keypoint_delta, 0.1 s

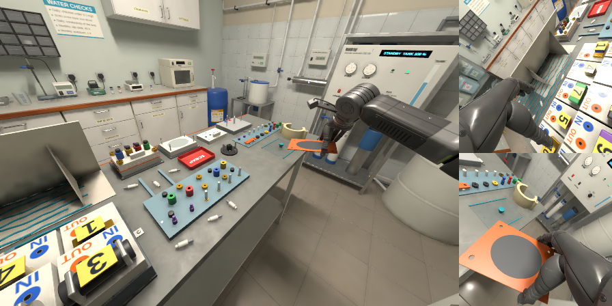R 377 281 517, 0 100 0, 47 0 88, 96, tips 14 -17 121, 21 111 122, 4 109 125, -13 110 120, -28 100 105. L -554 151 -72, 0 100 0, 30 0 -95, 96, tips 15 12 123, 21 -106 124, 4 -106 125, -13 -107 122, -28 -104 102. Base. Head -18 24. Camera 438, 3 54 84, 100 -5 0

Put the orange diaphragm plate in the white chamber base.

R499500500500499500500499500t497516503i499485505m501493500r501494502l499501500 L500500500
